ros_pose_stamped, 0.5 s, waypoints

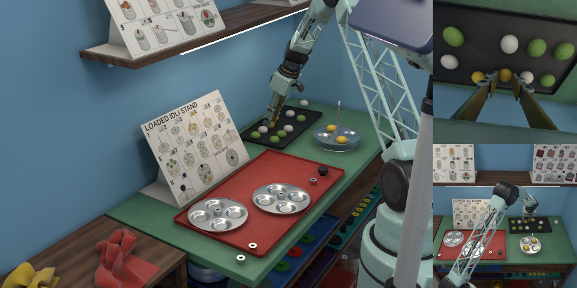R 764 -572 860, 33 0 -94, 1 100 0, 40. Camera -175 1226 1715, 51 -74 -43, -83 -56 -2
pose: {position: {x: 0.7645, y: -0.5722, z: 0.8603}, orientation: {x: 0.002, y: 0.986, z: -0.001, w: 0.166}}
gripper: {position: 0.0404}

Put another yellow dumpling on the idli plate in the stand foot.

pose: {position: {x: 0.7625, y: -0.5720, z: 0.8657}, orientation: {x: 0.000, y: 0.986, z: -0.001, w: 0.166}}
gripper: {position: 0.0354}
